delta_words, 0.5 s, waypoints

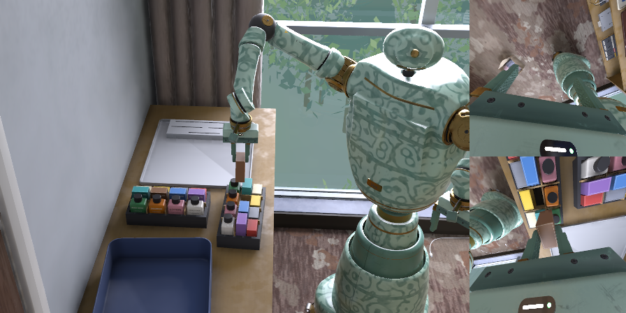R 18 1148 1647, 0 100 1, -100 0 4, 30. L 591 1135 1247, 0 100 0, -66 0 76, 110. Base. Camera 1352, 0 57 82, 100 0 0

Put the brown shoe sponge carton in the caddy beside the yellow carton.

R right 17 down 39 near 51 cw 3 close 3 L right 0 tipaway 0 B500500500
